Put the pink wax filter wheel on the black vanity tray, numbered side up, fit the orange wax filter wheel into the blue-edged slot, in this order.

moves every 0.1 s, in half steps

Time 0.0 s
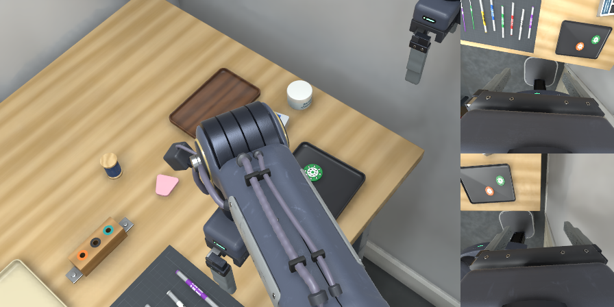C557 R561666400500600500559500580110e623593353 L493666324500600500559500580110e521593251

R501498498500500500460 L501498498
R490506502503500503460
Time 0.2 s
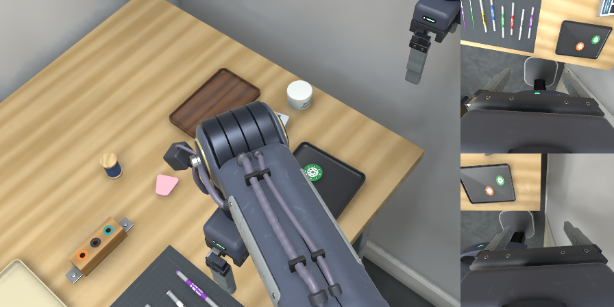C557 R561666400500600500559500580110e623593354 L493666324500600500559500580110e521593252

R474520506505498507460
R450538512507494511460
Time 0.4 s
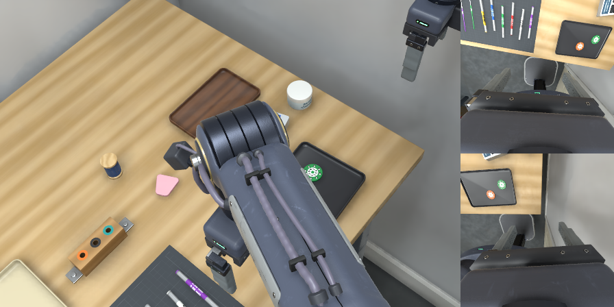C557 R558668401497600502559500581082e622593354 L493666324500600500559500580110e521593252

R426554521510492516460
R413562525513492522460 L500500497
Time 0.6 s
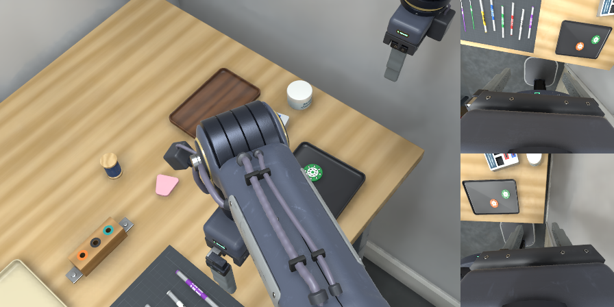C557 R552673403493600504557501582060e619594358 L493666324500600500559500580110e521593252

R408566524515492523464
R411564524513492522500
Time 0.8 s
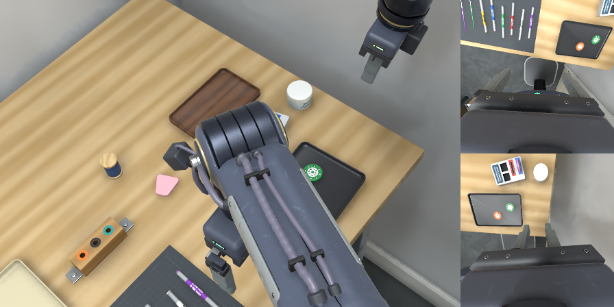C557 R540682406483598510554501584025e614595362 L493666324500600500559500580110e521593252

R411564524513492522500
R408564527515492523500
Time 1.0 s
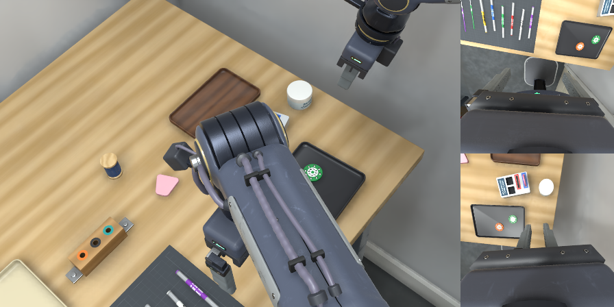C557 R531689409476596513551501586024e608598366 L493666323500600500559500580110e521593251

R410562525515494523500
R411562524513494522500
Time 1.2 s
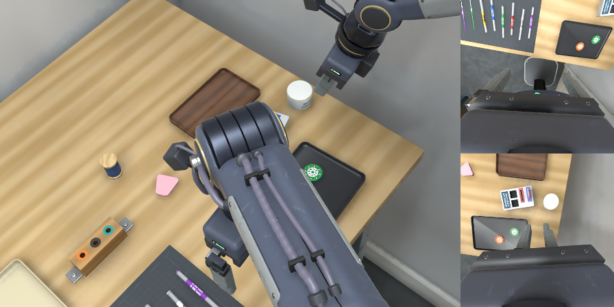C557 R521695412468593517549501587024e602601370 L493666323500600500559500580110e521593251

R414562524513492522500
R420560523513492519500
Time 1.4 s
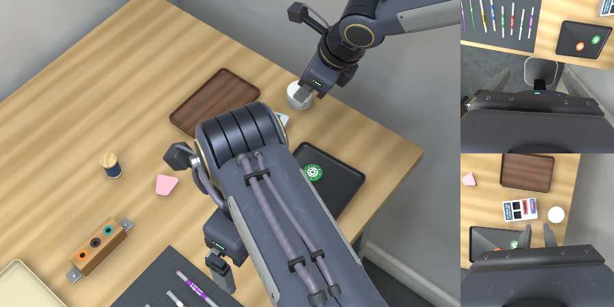C557 R514700414463591519547501588024e596605374 L493666323500600500559500580110e521593251

R422560523510494516500
R438550518507498511500
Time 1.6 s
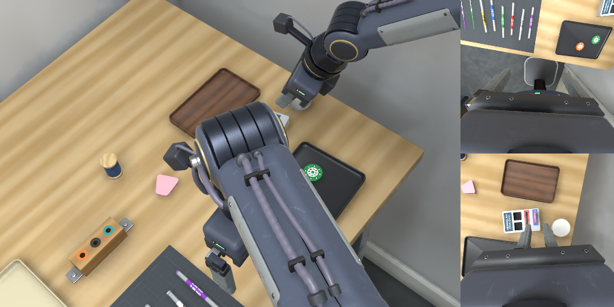C557 R506707416458588521545500589024e590609378 L493666323500600500559500580110e521593251

R453542512
R474524506
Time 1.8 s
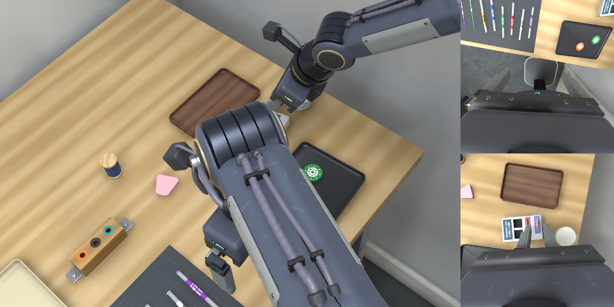C557 R501711418456587522545500589024e584613379 L493666324500600500559500580110e521593251

R490508502502500501500
hold
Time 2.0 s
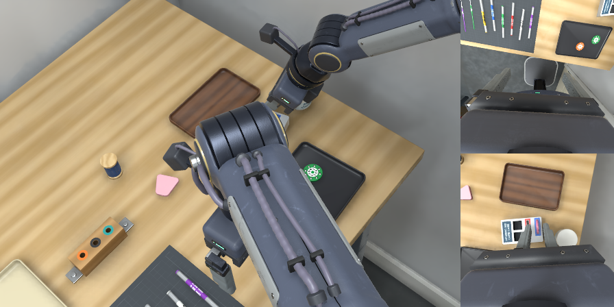C557 R499713418455587522545500589024e583614380 L493666323500600500559500580110e521593251

R501498498
hold
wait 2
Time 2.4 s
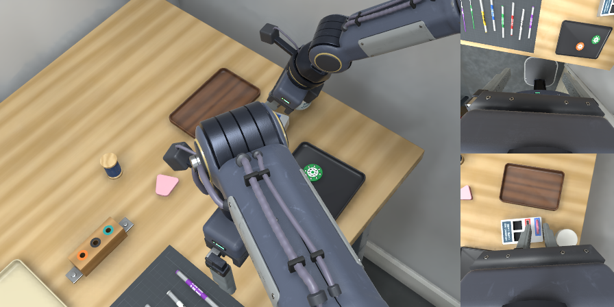C557 R499713418455587522545500589024e583614380 L493666323500600500559500580110e521593251

R501496498
hold
